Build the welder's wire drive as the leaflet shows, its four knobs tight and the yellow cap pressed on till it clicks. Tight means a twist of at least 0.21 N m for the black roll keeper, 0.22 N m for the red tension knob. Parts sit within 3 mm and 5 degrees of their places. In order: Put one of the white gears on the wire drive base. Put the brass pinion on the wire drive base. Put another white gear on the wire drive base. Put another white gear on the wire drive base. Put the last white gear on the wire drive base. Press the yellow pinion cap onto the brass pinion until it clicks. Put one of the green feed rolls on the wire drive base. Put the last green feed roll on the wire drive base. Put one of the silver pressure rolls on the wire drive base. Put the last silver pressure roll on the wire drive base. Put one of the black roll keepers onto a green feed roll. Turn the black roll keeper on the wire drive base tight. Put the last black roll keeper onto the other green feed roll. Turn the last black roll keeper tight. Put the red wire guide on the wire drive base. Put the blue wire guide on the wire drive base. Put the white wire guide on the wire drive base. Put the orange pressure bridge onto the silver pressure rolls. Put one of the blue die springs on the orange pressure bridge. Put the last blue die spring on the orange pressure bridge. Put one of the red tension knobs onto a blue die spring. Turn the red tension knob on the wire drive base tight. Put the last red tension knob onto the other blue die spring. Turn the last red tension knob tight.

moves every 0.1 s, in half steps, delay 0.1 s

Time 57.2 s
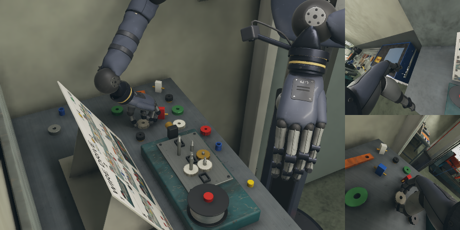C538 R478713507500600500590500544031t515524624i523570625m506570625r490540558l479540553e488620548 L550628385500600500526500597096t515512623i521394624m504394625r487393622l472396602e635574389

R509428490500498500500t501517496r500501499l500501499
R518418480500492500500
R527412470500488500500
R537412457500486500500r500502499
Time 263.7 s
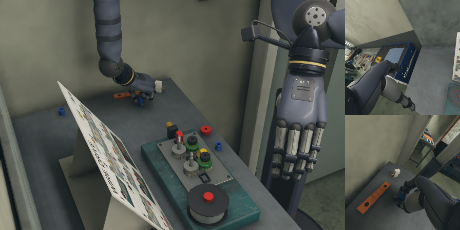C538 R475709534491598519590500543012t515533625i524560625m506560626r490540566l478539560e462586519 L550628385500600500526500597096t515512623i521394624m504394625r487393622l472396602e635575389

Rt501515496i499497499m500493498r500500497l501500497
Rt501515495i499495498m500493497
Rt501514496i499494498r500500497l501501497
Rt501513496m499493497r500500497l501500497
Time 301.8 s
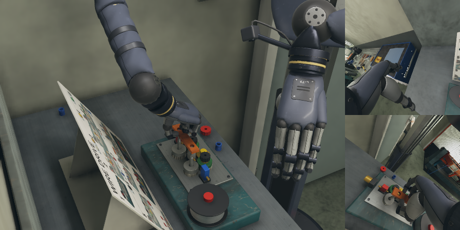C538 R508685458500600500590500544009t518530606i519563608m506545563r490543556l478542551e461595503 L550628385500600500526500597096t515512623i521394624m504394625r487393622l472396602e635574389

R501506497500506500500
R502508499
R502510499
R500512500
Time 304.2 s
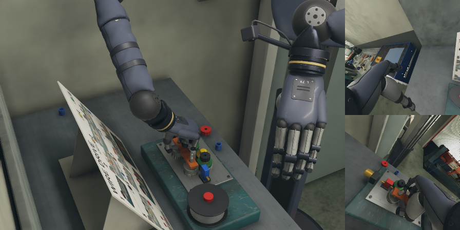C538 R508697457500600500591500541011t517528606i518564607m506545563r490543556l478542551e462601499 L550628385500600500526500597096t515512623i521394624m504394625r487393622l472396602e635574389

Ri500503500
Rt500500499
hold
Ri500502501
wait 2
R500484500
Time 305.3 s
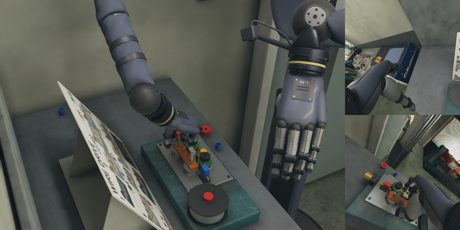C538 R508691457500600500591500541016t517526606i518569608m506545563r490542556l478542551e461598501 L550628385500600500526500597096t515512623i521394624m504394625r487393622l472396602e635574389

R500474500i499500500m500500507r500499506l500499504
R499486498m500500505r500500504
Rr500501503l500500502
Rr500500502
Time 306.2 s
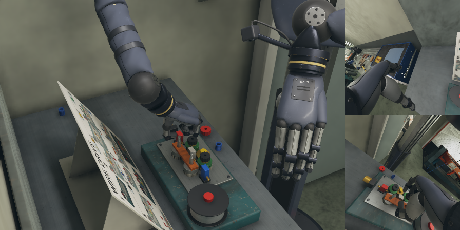C538 R508685457500600500591500541017t517524608i517571612m506543577r490541565l479540558e461595503 L550628385500600500526500597096t515512623i521394624m504394625r487393622l472396602e635574389

Rt499470513i506530510m499552544
Rt500474503i506520501m499555526
Rt498486498i505508499m502538507
Rm502517500
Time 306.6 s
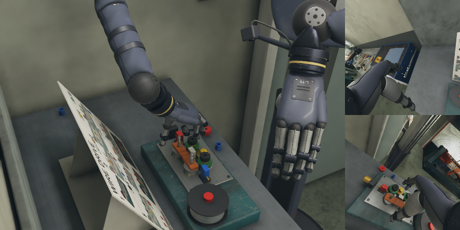C538 R508685457500600500591500541093t517492624i522604625m504596626r490541566l478539559e461595503 L550628385500600500526500597096t515512623i521394624m504394625r487393622l472396602e635574389

Ri501501500
Rt499499500
hold
R503494501500502500500t500513501i500490501m500493500
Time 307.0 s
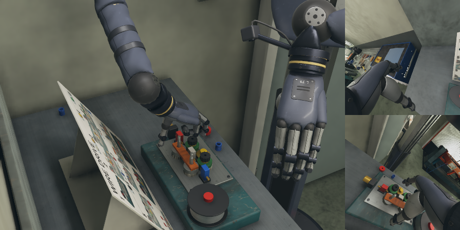C538 R508685457500600500591500541096t515488623i523606624m506606625r490541566l478539559e461595503 L550628385500600500526500597096t515512623i521394624m504394625r487393622l472396602e635574389

R507482506500506500500t500517501i500488501m500488500
R513476510500510500500t500514501i500487500m500488500
R522484517500516500500t500512500i500489500m500488500
R531496524500522500500t500513500i500488500m500488500
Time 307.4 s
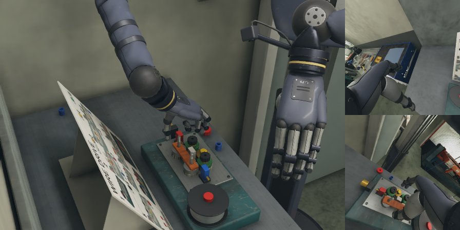C538 R510682459500600500593500536074t515504624i523592625m506594625r490541566l478539559e461593506 L550628385500600500526500597096t515512623i521394624m504394625r487393622l472396602e635574389

R539508534499530498500t500512500i500488500m500488500
R545518538499536498500t500511500i500489500m500488500
R550526539500538500500t500508500i500489500m500488500
R550532540500538500500t500502500i500495500m500495500
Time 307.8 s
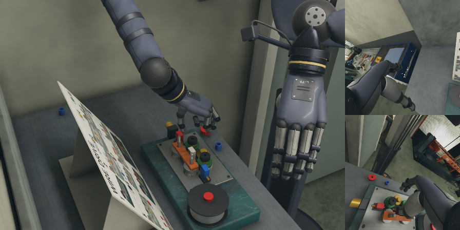C538 R518684466500600500599500514045t515518625i523577625m506579625r490541566l478539559e461589511 L550628385500600500526500597096t515512623i521394624m504394625r487393622l472396602e635574389

R550536540498538501500t500502500i500496500m500495500
R550538540498538501500m500499500
R550542539500538500500t500506499i500496499m500496499r500500499l500500499
R544546536499534498500t500501500i500499500m500499500r500499501l501500500
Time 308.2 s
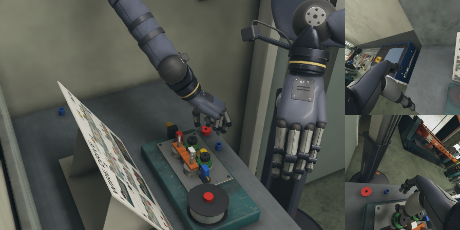C538 R529692474499600500599501486036t515521624i523571625m506573625r490541566l478539559e461590514 L550628385500600500526500597096t515512623i521394624m504394625r487393622l472396602e635574389

R537550528499526498500t500506499i500497499m500497499r500500499l501500500
R528546521499520498500t500499500i500501500m500500501r500500501
R515536511
R507524506498504501500
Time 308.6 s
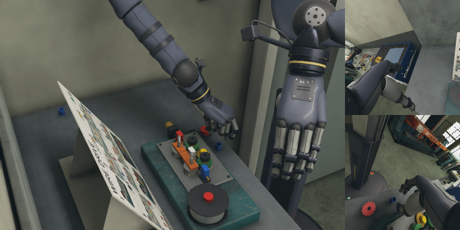C538 R536702480501600500595499468031t515525624i523570625m506571625r490540566l479539559e463598513 L550628385500600500526500597096t515512623i521394624m504394625r487393622l472396602e635574389

R502512499
hold
hold
hold
R498512501i500501500m500498499
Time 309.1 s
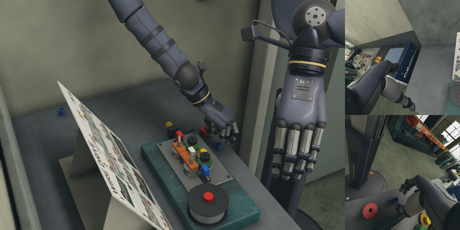C538 R536704480500600499594499467033t515523624i523571625m506572626r490540566l479539559e463601513 L550628385500600500526500597096t515512623i521394624m504394625r487393622l472396602e635574389

R498524501503500501500t500505500i500499500m500496499r500500499l500500499
R498532501t500502501i500498501m500498500r500499500l500500501
R498530501t500503500i500499500m500499500r500500499l500501500
R499524503t500502500i500498500m500498500r500500501l500500501e501514487
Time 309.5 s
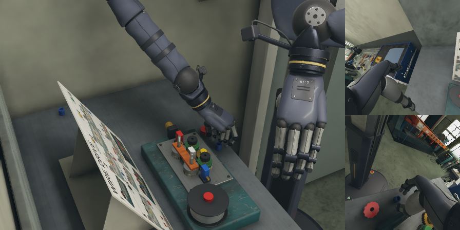C538 R536709480500600500594500467029t515526624i523570625m506569625r490540566l479539559e464604512 L550628385500600500526500597096t515512623i521394624m504394625r487393622l472396602e635574389

R500516500m500499500
R500508500t500506498i500497499m500497499r500500499l500500499
Rt500501500i501500500m500499500r499500500l501500500
Rt500504499i500499500m500498499r500500499l500500499
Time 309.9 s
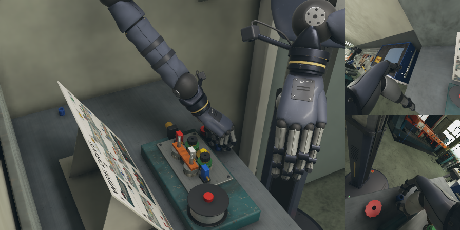C538 R536713480500600501594500467024t515528624i523568625m506567625r490540566l479539560e464606510 L550628385500600500526500597096t515512623i521394624m504394625r487393622l472396602e635574389

R500500500t500499501m500498501r500500501l500500501
Rt500502501i500496501m500496501
Rt500502501
Rt500504500i500495500m500495500
Rt500505500i500493500m500494500
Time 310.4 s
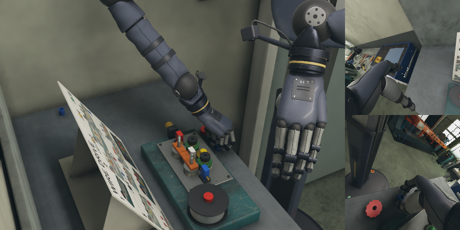C538 R536713481500600501594500467018t515531625i524565626m506563626r490540566l479539560e464606510 L550628385500600500526500597096t515512623i521394624m504394625r487393622l472396602e635574389

Rt500502500i500494500m500497500
Rt500499500i500494500m500500499
Rt500505498i500498499m500497498r500500499l500500499
Rt501510497i499498498m500495498r500500497l500500497
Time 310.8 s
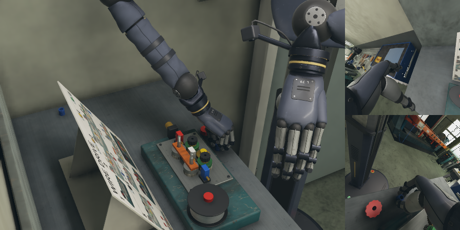C538 R536713481500600500594500467014t515531625i524559626m506561626r490540566l479539560e464606510 L550628385500600500526500597096t515512623i521394624m504394625r487393622l472396602e635574389

Rt501508498i499500499m500496499l501500497
Ri499498499r500500497
Rt501507498r500500497l501501498
Rr500500497l500500498
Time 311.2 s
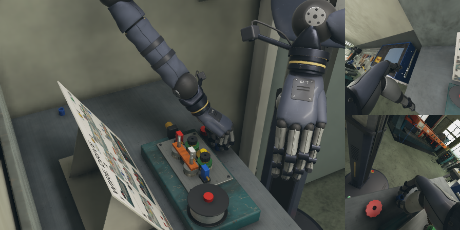C538 R536713481500600501594500467012t515533624i524560626m507560626r490540563l479539557e464606510 L550628385500600500526500597096t515512623i521394624m504394625r487393622l472396602e635574389

Rl500500498
Rr500501498l500501498
R500498500
R500482500
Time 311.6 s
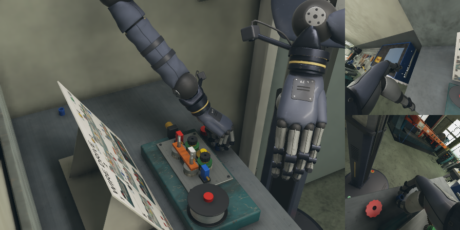C538 R536713481500600500594500467012t515533624i524560625m507560626r490540560l479540554e464606510 L550628385500600500526500597096t515512623i521394624m504394625r487393622l472396602e635574389

R499464498r500501499
R496444491500502500500
R491432482500506500500
R480426465500512500500
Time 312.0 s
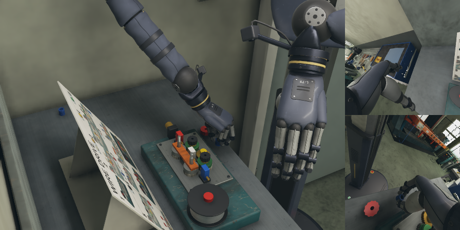C538 R535706480500600500594500467012t515533624i524560625m507560626r490541559l479541554e463601511 L550628385500600500526500597096t515512623i521394624m504394625r487393622l472396602e635574389

R468424446500518500500
R459428434500520500500m500495498l500500499
R455436430500522500500r499501499
R454442426500524500500i500497499
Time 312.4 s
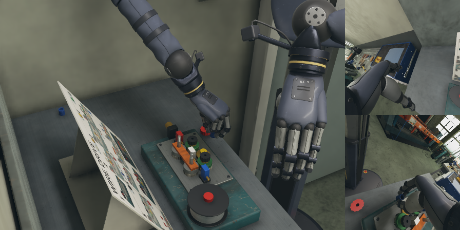C538 R529690469500600500590501456012t515533624i524560625m507560626r490542559l479541553e461589515 L550628385500600500526500597096t515512623i521394624m504394625r487393622l472396602e635574389

R453446424500524500500m499495498
R455458430500522500500
R460470436500520500500
R469490448500518500500
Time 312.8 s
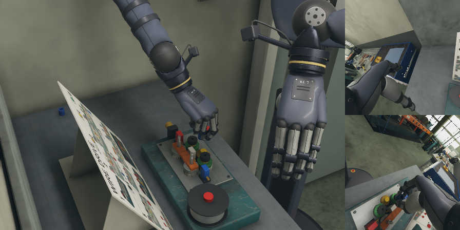C538 R519679454500600501581501442012t515533624i524560625m506560625r490542558l478541553e461583517 L550628385500600500526500597096t515512623i521394624m504394625r487393622l472396602e635574389

R476508462500514500500
R487518477
R494520490498502501500
R499514498
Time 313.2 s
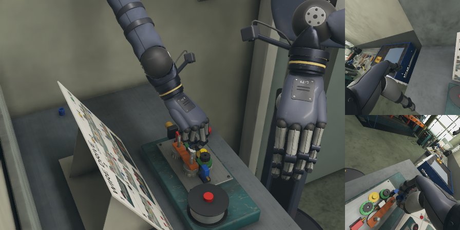C538 R514679445500600501575501434012t515533624i524560625m506559625r490542558l478541553e461586515 L550628385500600500526500597096t515512623i521394624m504394625r487393622l472396602e635574389

hold
hold
hold
hold
R499504503
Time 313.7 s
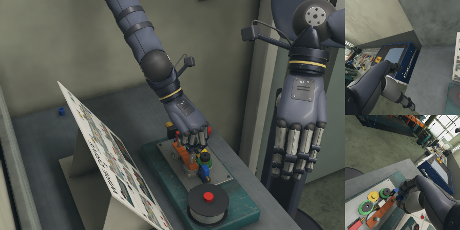C538 R514681445500600500575500434012t515533624i524560625m506559625r490542558l478541553e461587514 L550628385500600500526500597096t515512623i521394624m504394625r487393622l472396602e635574389

R499508503
R501510502
R500510500
R500510500
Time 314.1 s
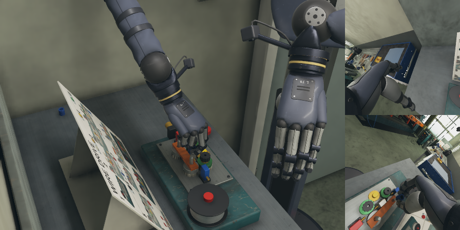C538 R514682445500600500575500434012t515533624i524560625m506559625r490542558l478541553e461587514 L550628385500600500526500597096t515512623i521394624m504394625r487393622l472396602e635574389

R500510500
R503510501
R500510500
R500510500
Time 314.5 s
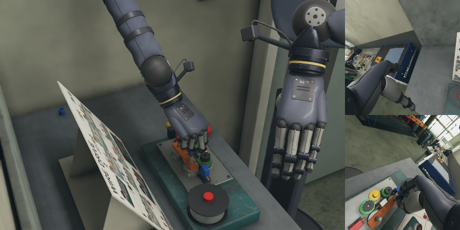C538 R514685445500600500575500434012t515533624i524560625m506559625r490542558l478541553e461589513 L550628385500600500526500597096t515512623i521394624m504394625r487393622l472396602e635574389

R500510500
R500510500
R500510500
R503510501
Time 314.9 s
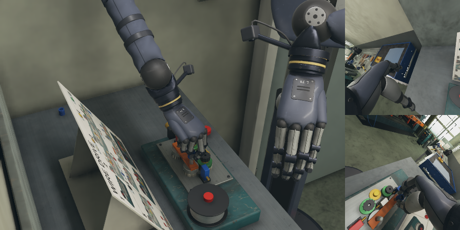C538 R514687445500600500575500434012t515533624i524560625m506559625r490542558l478541553e461590512 L550628385500600500526500597096t515512623i521394624m504394625r487393622l472396602e635574389

R501510502
R500510500
R500510500
R500510500
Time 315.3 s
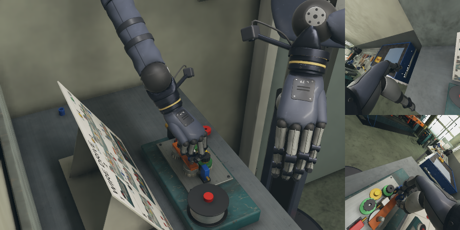C538 R514689445500600500575500434012t515533624i524560625m506559625r490542558l478541553e461591511 L550628385500600500526500597096t515512623i521394624m504394625r487393622l472396602e635574389

R500510500
R500510500
R500508500t500503499i499498499m500498499
Rt500501500i500499500m500499500
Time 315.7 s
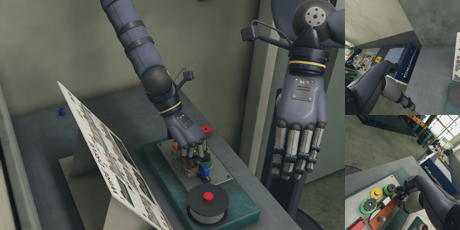C538 R514691445500600500575500434012t515533624i524560625m506559625r490542558l478541553e461593510 L550628385500600500526500597096t515512623i521394624m504394625r487393622l472396602e635574389

Rt500499500i500502500m500502500
Rt500497500i500503500m500503500
Rt500496500i500504500m500504500
Rt500495500i500506500m500506500r500500502l500500502
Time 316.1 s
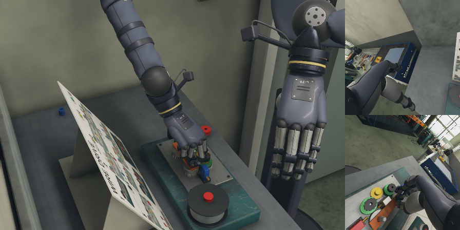C538 R514692445500600500575500434016t515531624i524562625m506562625r490542558l478541553e461593510 L550628385500600500526500597096t515512623i521394624m504394625r487393622l472396602e635574389

Ri500504500l501498503
Rr501497504l501498503
Rr500498504l501499503
Rr500499504l500500502
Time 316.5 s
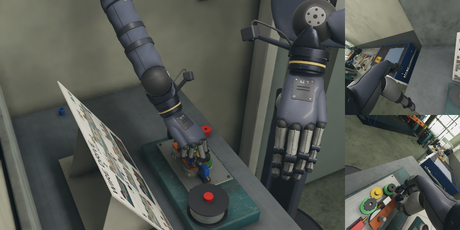C538 R514692445500600500575500434025t515527624i524567625m506567626r490541562l479539556e461593510 L550628385500600500526500597096t515512623i521394624m504394625r487393622l472396602e635574389

Rl500500502
Rr500500502l500500502
hold
Rr500500501
Rl500500501
R500492500
R500476500
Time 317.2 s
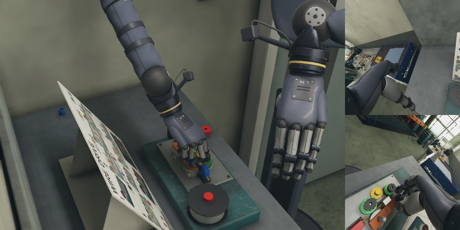C538 R514692445500600500575500434026t515526624i524567625m506567626r490540566l478539559e461593510 L550628385500600500526500597096t515512623i521394624m504394625r487393622l472396602e635574389

R502468499
R503470501
R501482502
R500492500
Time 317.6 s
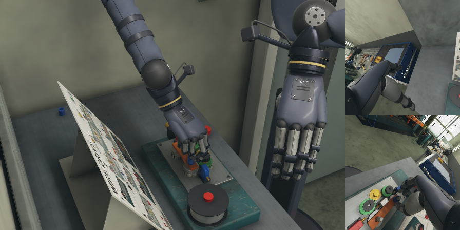C538 R514686445500600500575500434026t515526624i524567625m506567626r490540566l478539560e461590512 L550628385500600500526500597096t515512623i521394624m504394625r487393622l472396602e635574389

R500498500
hold
hold
Rt500499500i500502500
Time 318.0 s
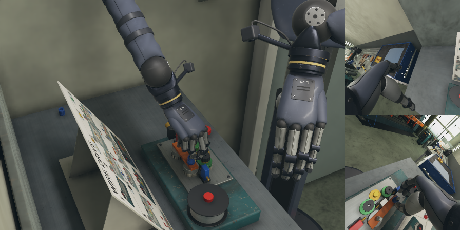C538 R514685445500600500575500434026t515526624i524567625m506567626r490540566l478539560e461589513 L550628385500600500526500597096t515512623i521394624m504394625r487393622l472396602e635574389

Rt500491502i499512503m500492494
Rt500477502i497525502m499481477
Rt500468499i494531499m500479463
Rt500471497i495526496m501488461
Ri494514496m501495473
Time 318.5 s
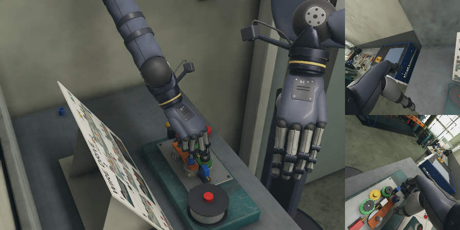C538 R514685445500600500575500434049t515506626i521591628m505548602r490540566l478539560e461589513 L550628385500600500526500597096t515512623i521394624m504394625r487393622l472396602e635574389

Rm500499488
Rm500499495
hold
hold
R493484505500504500500t500507501i500497501
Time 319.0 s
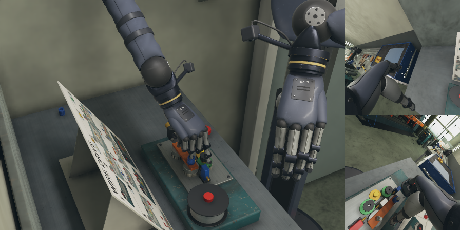C538 R514685445500600500575500434070t515488623i515603625m506544575r490540566l478539560e461589513 L550628385500600500526500597096t515512623i521394624m504394625r487393622l472396602e635574389

R482470514499508503500t500515501i500488501
R464470529497514503500t500515501i500488501
R449478544495522504500t500512500i500490499
R431486555494528507500t500512500i500491499
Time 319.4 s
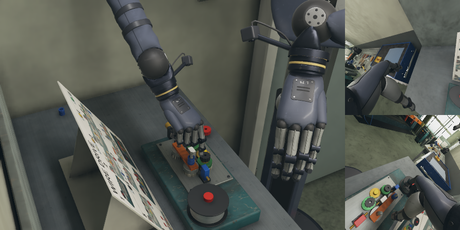C538 R510681448499600499571501430051t515501625i515592626m506544575r490540566l478539560e462583518 L550628385500600500526500597096t515512623i521394624m504394625r487393622l472396602e635574389

R423494561494532507500t500513500i500489500
R425502560496532506500t500512500i500487500
R428504556497530508500t500510500i500488500e513446512
R427506555495530509500t500501500i500497500m500500499e510452505
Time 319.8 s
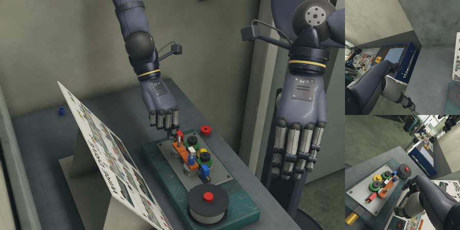C538 R496679459494600496556500417034t515514625i515582625m506544575r490540566l478539560e465569527 L550628385500600500526500597096t515512623i521394624m504394625r487393622l472396602e635574389

R421508561495532509500t500506499i500494499m500500497r500500498l501501498e512464508
R416512565497534510500t500502500i500497500m501500500r500500501l501500500
R415512568497534510500t500502500i500496500m500500501r500500501
R414514566498534512500i500500501r500500501
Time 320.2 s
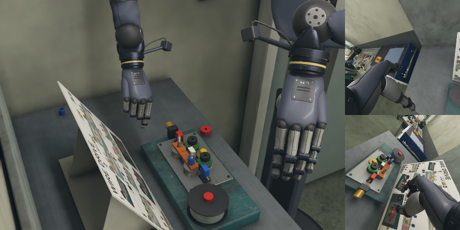C538 R478681472486599495532500405021t515522624i515571625m506544573r490540565l479539559e467561529 L550628385500600500526500597096t515512623i521394624m504394625r487393622l472396602e635575389

R413516564498534512500t500503500i500497500
R415518563500534511500t500501500i499500500
R417518563500536511500
R417518563500536511500t500499500i500501500
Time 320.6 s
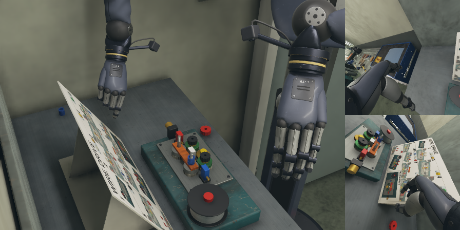C538 R461683485479598497511500401019t515523624i516570626m506544574r490540566l479539560e468560529 L550628385500600500526500597096t515512623i521394624m504394625r487393622l472396602e635575389

R417518563502534510500
R417522563503534512500
R417524563503534512500
R417526563504534509500
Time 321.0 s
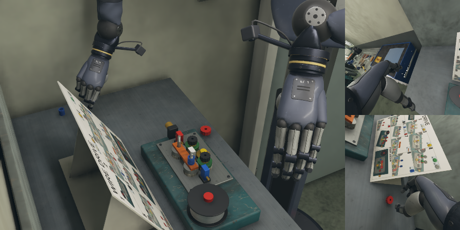C538 R443687498472596504485500401020t515522624i515571626m506544574r490540566l479539560e466564528 L550628385500600500526500597096t515512623i521394624m504394625r487393622l472396602e635574389

R416528561504534509500
R422532559504534511500
R427536555506530509500
R438538546505526507500
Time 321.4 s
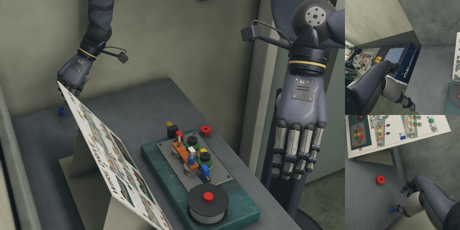C538 R423694513467593515458500409020t515522624i515571626m506544574r490540566l479539560e464572525 L550628385500600500526500597096t515512623i521394624m504394625r487393622l472396602e635575389

R454540535505520507500
R470536522504514505500
R485530510
R495520504501502502500
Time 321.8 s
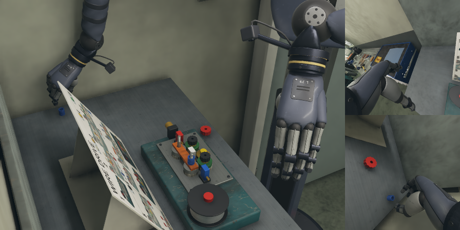C538 R412701521466592522446500416020t515522624i515571626m506544574r490540566l479539560e463583521 L550628385500600500526500597096t515512623i521394624m504394625r487393622l472396602e635575389

hold
R502502499
hold
hold
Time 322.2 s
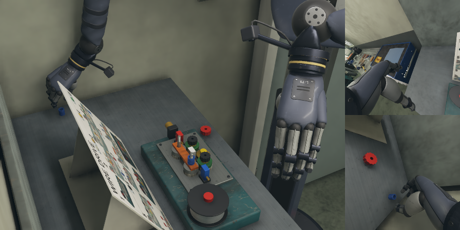C538 R411705522466591523444500417020t515522624i515571626m506544574r490540566l479539560e462586520 L550628385500600500526500597096t515512623i521394624m504394625r487393622l472396602e635575389

hold
R502512499t500501500i500499500
R501524497t500505499i500495499m500500499r500500499l500500499
R501532497t500502500i500498500m500499500r500499500l500501500
R499530498t500504499i500496499m500500499r500500499
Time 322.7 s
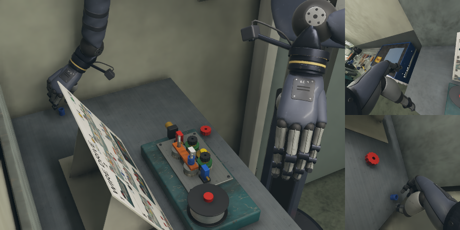C538 R411707522466591523444500417018t515524624i516570625m506544574r490540566l479539559e462588519 L550628385500600500526500597096t515512623i521394624m504394625r487393622l472396602e635575389

R500524500t500501500i499498500m500500501r500500501l500500501
R500516500i500498500r500501500
R502510499t500505499i500495499m500500498r500501498l500500498
Rt500499500i500500501m500501500r499500500l500500499
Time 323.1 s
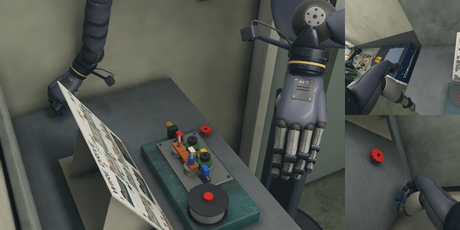C538 R411713521466591523444500417014t515526624i515567625m506543574r490540566l479539560e463594518 L550628385500600500526500597096t515512623i521394624m504394625r487393622l472396602e635575389

Rt500503499i500496499m500500499r500500499
Rt500500501i500500501m500500502r500500501l500500501
Rt500502501i500496500m500500501
Rr500500501
Rt500504500i500495500
